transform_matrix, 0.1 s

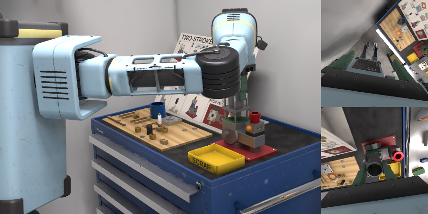R 365 -546 160, 0 0 -100, -56 -83 0, 42. L 361 -10 478, 0 0 -100, 0 -100 0, 110. Base. Camera -997 -889 558, 88 37 -29, 37 -93 -6
right matrix: 0.827 -0.563 0.003 0.365 -0.563 -0.827 0.000 -0.546 0.003 -0.002 -1.000 0.160; gripper: 0.042
left matrix: 1.000 0.000 0.004 0.361 0.000 -1.000 0.002 -0.010 0.004 -0.002 -1.000 0.478; gripper: 0.110
base: 0.000 0.000 0.000

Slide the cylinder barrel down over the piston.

right matrix: 0.827 -0.563 0.004 0.365 -0.563 -0.827 0.009 -0.545 -0.002 -0.009 -1.000 0.164; gripper: 0.030
